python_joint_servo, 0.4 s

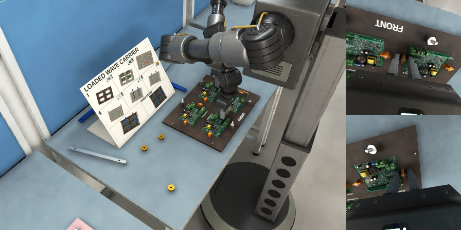R joints 71 13 -126 114 -59 -32 13, 311 -136 28, -1 0 -100, -9 -100 0, 23. L joints 66 -10 -131 117 -68 -37 -147, 206 51 28, 0 0 -100, 10 100 0, 23. Torso joints 920. Base. Camera -65 1007 1049, 34 -60 -73, -88 -48 -1
right.servo_j([1.247, 0.230, -2.201, 1.997, -1.026, -0.561, 0.233])
right.gripper.move(0.023)
left.servo_j([1.150, -0.175, -2.285, 2.048, -1.192, -0.652, -2.561])
left.gripper.move(0.023)
torso.move(0.920)
base.move(0.000, 0.000, 0.000)

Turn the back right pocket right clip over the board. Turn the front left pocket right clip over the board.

right.servo_j([1.249, 0.231, -2.201, 1.999, -1.026, -0.560, 0.233])
right.gripper.move(0.000)
left.servo_j([1.151, -0.166, -2.281, 2.047, -1.182, -0.648, -2.577])
left.gripper.move(0.000)
